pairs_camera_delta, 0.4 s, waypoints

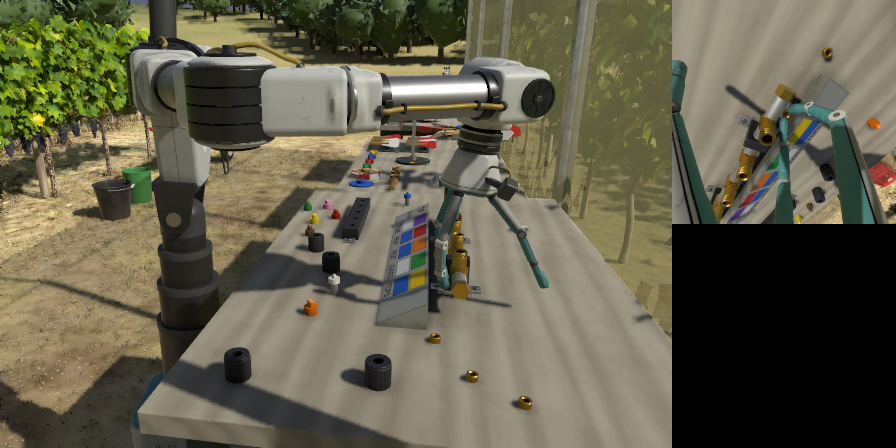R 176 85 821, -12 93 33, -98 -17 11, 97, tips 0 -137 177, 12 7 201, -11 7 201. Base. Camera 387, 0 -95 -31

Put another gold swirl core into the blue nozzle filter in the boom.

position x=+0 y=-12 z=-4 rotation rx=+0.0 ry=-0.3 rz=+0.0 grip=-15 thumb thumb_x=+0 thumb_y=+0 thumb_z=+0 index index_x=-7 index_y=-1 index_z=-2 middle middle_x=+8 middle_y=-1 middle_z=-2
